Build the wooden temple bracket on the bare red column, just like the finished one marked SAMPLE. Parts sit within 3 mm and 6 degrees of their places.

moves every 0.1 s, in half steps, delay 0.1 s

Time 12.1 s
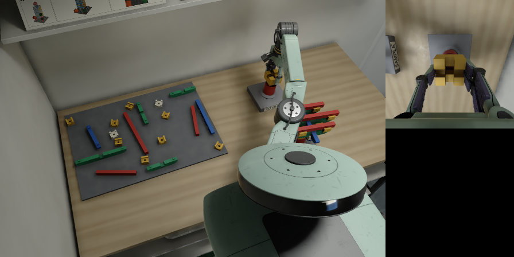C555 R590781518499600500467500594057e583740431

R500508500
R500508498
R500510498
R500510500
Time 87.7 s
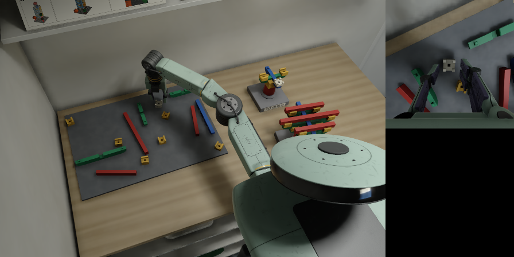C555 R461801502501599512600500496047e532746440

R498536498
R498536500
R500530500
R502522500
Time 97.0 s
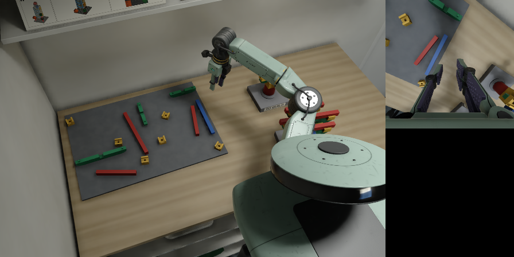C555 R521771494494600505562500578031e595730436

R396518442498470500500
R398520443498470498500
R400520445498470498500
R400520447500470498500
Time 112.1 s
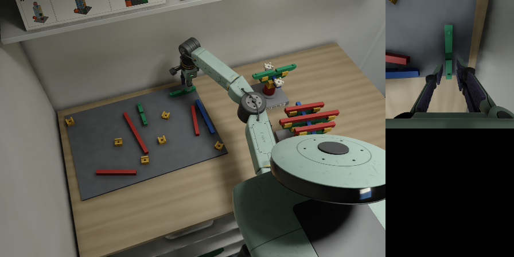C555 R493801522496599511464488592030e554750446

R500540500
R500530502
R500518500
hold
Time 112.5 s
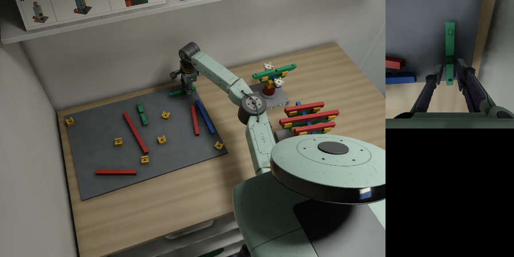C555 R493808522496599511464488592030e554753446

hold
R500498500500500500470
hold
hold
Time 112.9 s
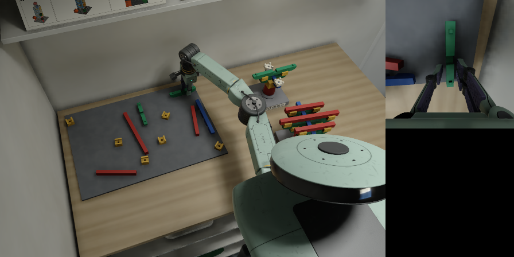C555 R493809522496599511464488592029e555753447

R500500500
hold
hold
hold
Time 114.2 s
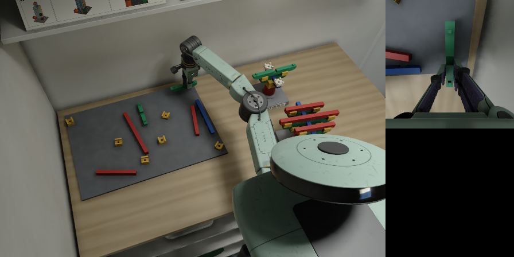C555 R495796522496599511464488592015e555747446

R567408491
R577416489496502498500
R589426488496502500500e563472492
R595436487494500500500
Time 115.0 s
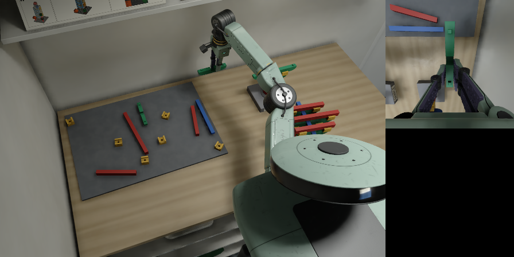C555 R528765518498600507464493593015e578733442

R613476486494502500500
R615480484
R613486484496500498500
R615490484496502498500
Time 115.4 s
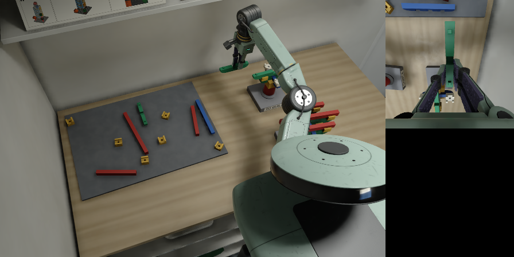C555 R551760515498600504465495594015e593731437

R615494484496502498500
R615500484496502498500
R613506484496500498500
R605512485
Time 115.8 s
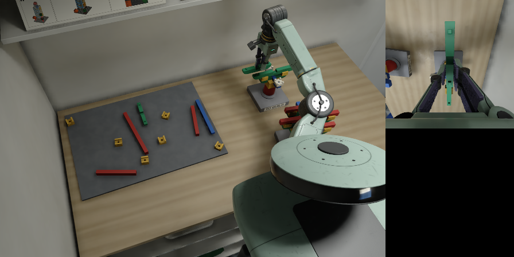C555 R575758512499600502466498594015e606730431

R591518488498500500500
R573522491
R551524494498500498500
R534528494e519498485
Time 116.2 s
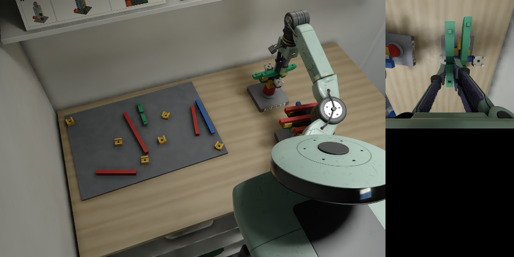C555 R594762509499600501466499594015e615732426

R516524497e513494489
R506516498
R500508500
R500506502
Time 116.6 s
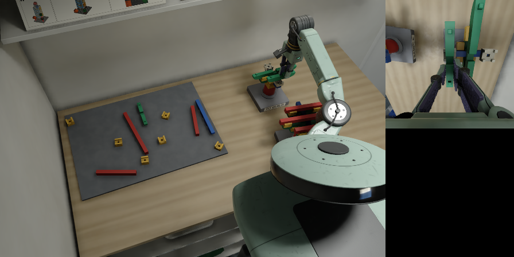C555 R599766508500600500466500594015e618732424

hold
hold
hold
R500504498498502500500
R500506498
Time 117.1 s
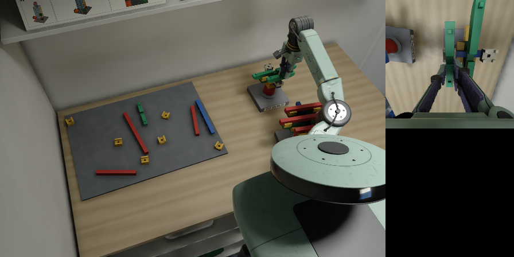C555 R599767509500600500466500594015e618733424

R500510500
R500510500
R500510500
R500508500
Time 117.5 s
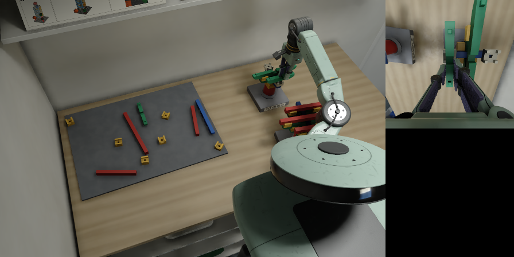C555 R599769509500600499467501594015e618733424

R502508500498500502500
R502508500
R500506500
R498506500
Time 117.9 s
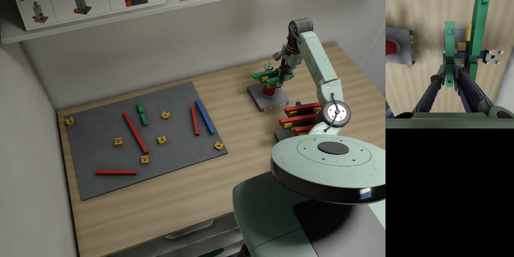C555 R599771509499600498467501594015e618734425

hold
hold
hold
hold
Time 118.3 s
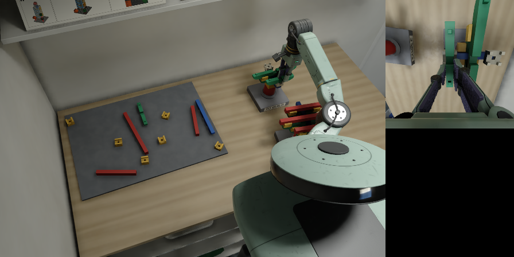C555 R599771509499600498466501594015e618735425

R502500500
hold
hold
R500500500500500498510
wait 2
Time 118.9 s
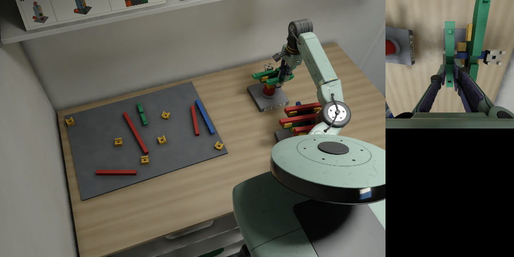C555 R599771509500600499467501594015e618735425

hold
hold
hold
R500482500
R500464500
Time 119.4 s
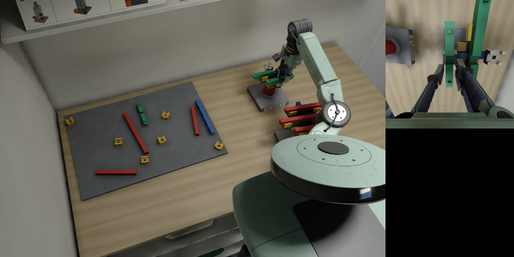C555 R599771509500600499467501594025e618735425

R496454500500502502500
R490460499500504502500
R472466496500508500500
R451474490500510500505
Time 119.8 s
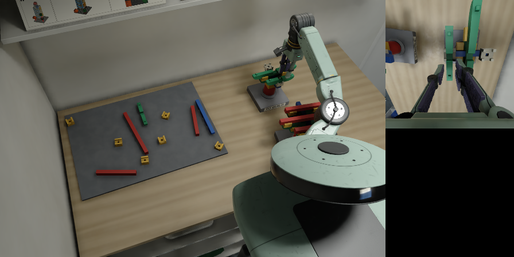C555 R599765509499600498467501595025e616731425

R425482487500516500500
R409490485500520502500
R395498483500524502500
R387504480500528504500
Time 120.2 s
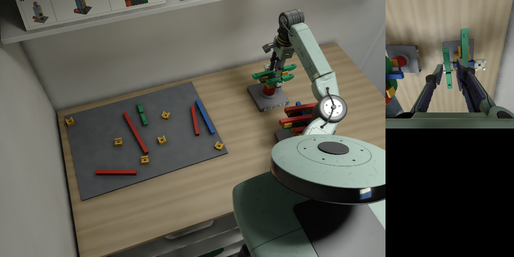C555 R585760506499600499478501598030e613728426

R385508480500530504500
R385512480500530504500
R385516480500530504500
R385518480500532504500
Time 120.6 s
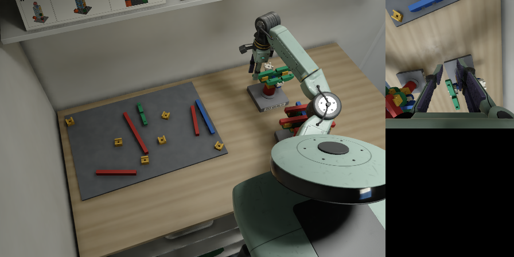C555 R561761502497600499499501600030e608728429

R389518482500534504500
R385520482502534504500
R385522482502534504500
R385522480502536504500
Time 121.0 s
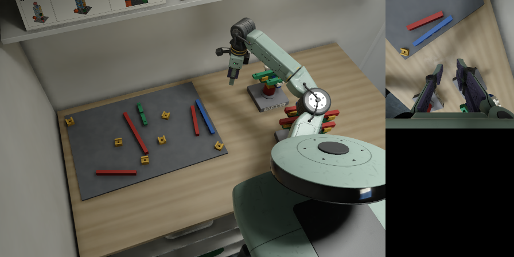C555 R541764498495600500519501598030e600728433

R387524480502536504500
R387524480502536504500
R389526482502534504500
R389528482502534504500
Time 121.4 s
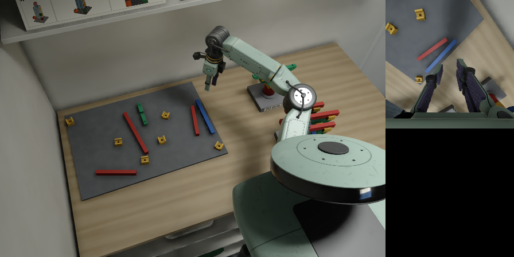C555 R514770493493600503546500589030e589728438

R387530480502534502500
R387530480504534502500
R389532480504534502500
R391532482504532504500
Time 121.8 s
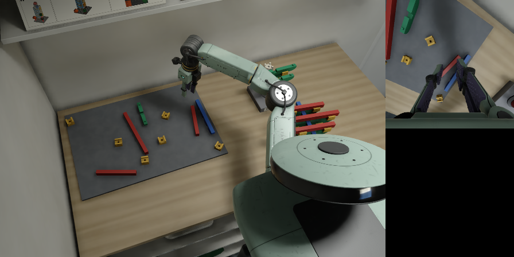C555 R491776489493600506566500575030e573728441

R391536482504530504500
R393538482504530502500
R397542483502528502500
R399546483502526502500
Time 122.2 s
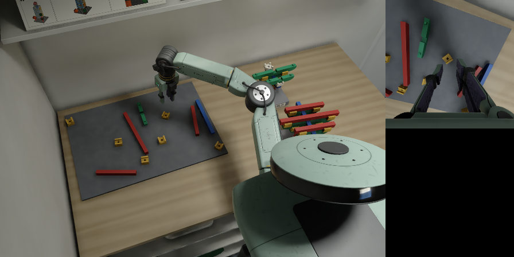C555 R469783485493599509581500559030e555731442

R411546486504524502500
R425544487504520502500
R446542492504514500500
R464542495502510500500
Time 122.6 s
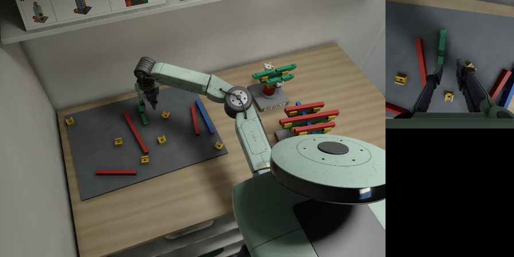C555 R450792482494599512590500544030e537736440

R482534499502506502500
R494524500500504502500
R500514500
R500508500500500500500
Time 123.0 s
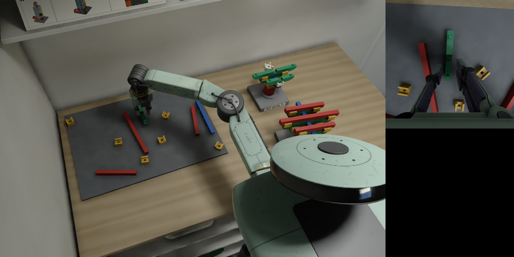C555 R445799481494599513592500539030e533740439

hold
hold
hold
R498516496500506500500
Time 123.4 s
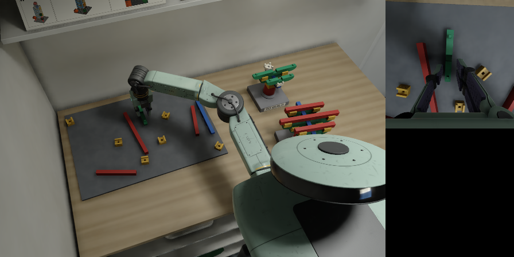C555 R445800481494599513592500539030e533740439

R497534492500512500500
R496540494
R498532498
R500516500
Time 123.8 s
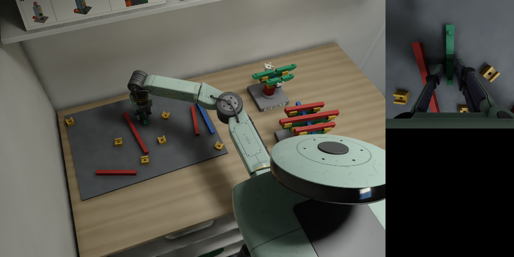C555 R445806480495599513594500534030e532742440

R500506500
hold
R500500500500500500470
hold
hold
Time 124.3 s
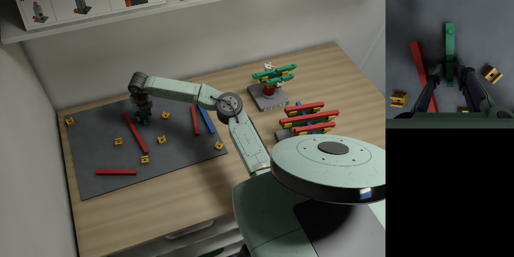C555 R445808480495599513594500534030e532743440

hold
hold
hold
hold
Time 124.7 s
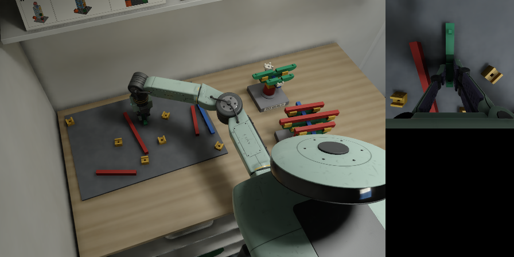C555 R445808480495599513594500534015e532743440

hold
hold
hold
R506486502500502500500
R514472505500506500500
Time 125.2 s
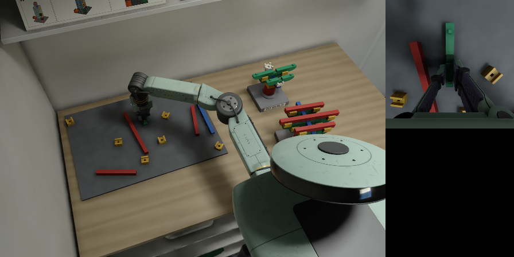C555 R445808480495599513594500534015e532743440

R533462512500512500500
R553460518500516500500
R572456525500520500500
R588452530500526500500
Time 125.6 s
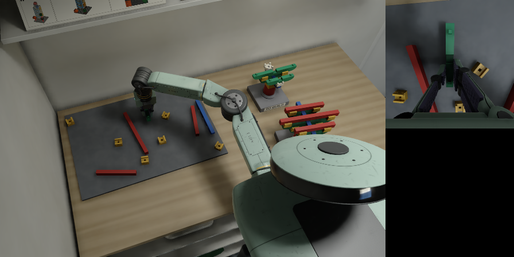C555 R449802482496599513596500529015e538739441

R596454535498530500500
R604456537498534498500
R604460535498534498500
R604460535500536500500
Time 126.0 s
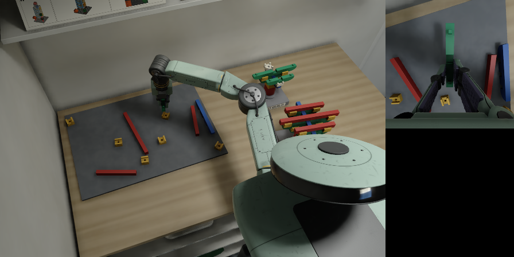C555 R470792489499599514600500507015e553732442

R602462535500538500500e568486497
R604462537500538498500e564498499
R608464538498540498500
R606464538500540500500
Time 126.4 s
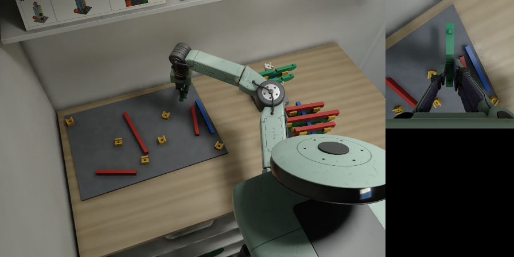C555 R491784497502599514598501481015e567729442

R606464538500540500500
R608466538500540498500
R606468538500538498500
R606468538500540500500
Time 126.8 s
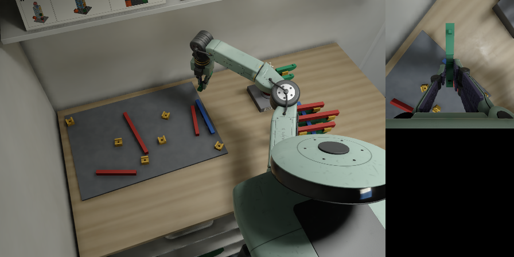C555 R513776504506599512589500454015e579725439

R606470536500538500500
R608470538500538500500
R610472538500538498500
R608474538500538498500
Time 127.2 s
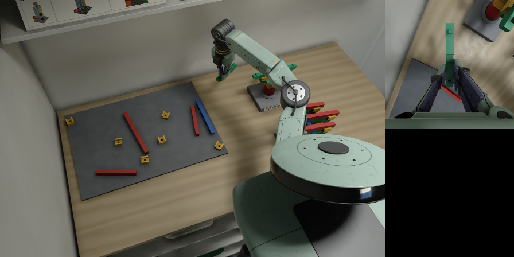C555 R535770512509599510573501432015e586723437

R608474538500536498500
R606476538500534500500
R604482535500530500500
R596486533500526498500
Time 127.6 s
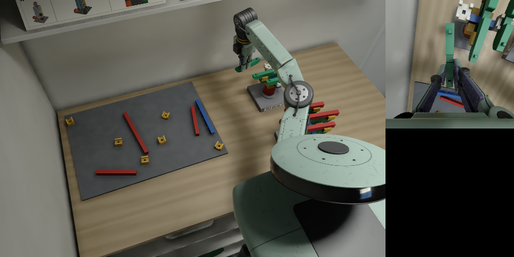C555 R557765520511599507553500415015e588723436

R584492528500522498500
R566498525502518498500
R551508518502514498500
R533514512500510498500
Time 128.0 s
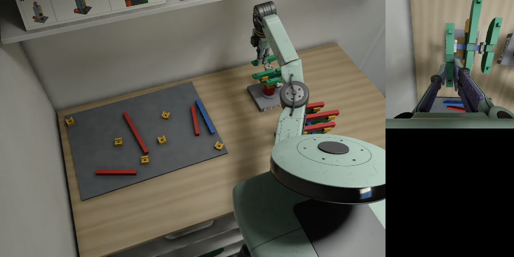C555 R575763526512599505538500407015e585725438

R518516507
R504514504
R502510500
R500506500
